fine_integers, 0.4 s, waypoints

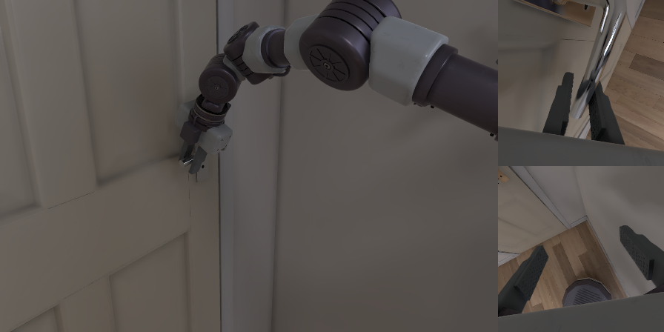R 482 43 1233, 55 34 -77, 51 -86 -1, 104. L 633 643 995, 38 28 -88, -63 -62 -47, 21. Camera -197 663 1310, 92 -17 -35, -17 -98 1
48205,4257,123256,-26855,-7393,-9764,10399,63332,64261,99544,-24811,10556,-3357,2150

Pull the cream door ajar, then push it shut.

48512,4498,123111,-26879,-7404,-9726,10400,64593,65381,99685,-24805,10297,-3338,1769
